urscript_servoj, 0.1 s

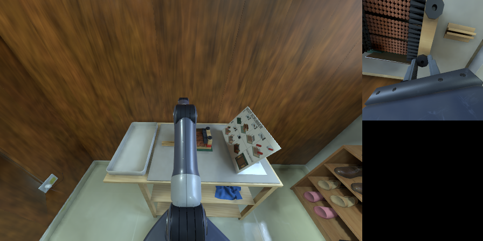R joints 47 64 40 0 75 -26, 494 -465 928, 0 -1 -100, 36 93 0, 29. Torso joints 527. Base. Camera 1 88 1566, 54 -58 -61, -73 -68 0
servoj([0.8192, 1.1241, 0.7010, -0.0015, 1.3079, -0.4476])
rq_move(189)
set_torso([0.527])
set_base([0.000, 0.000, 0.0000])

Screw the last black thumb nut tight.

servoj([0.8204, 1.1194, 0.7108, 0.0025, 1.2997, 0.0314])
rq_move(253)
set_base([0.000, 0.000, -0.0001])
